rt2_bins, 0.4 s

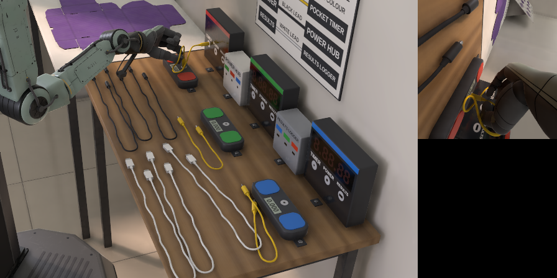R 377 512 848, 88 26 -40, -27 96 3, 5, tips 22 39 129, 25 73 131, 8 53 87, -14 48 76. Base. Camera 747 -1124 1702, -14 81 -57, 98 19 4

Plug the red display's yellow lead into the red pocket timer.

0 115 64 125 131 177 107 239 128 123 128 127 133 128 127 128 129 128 129 128 128 128 128
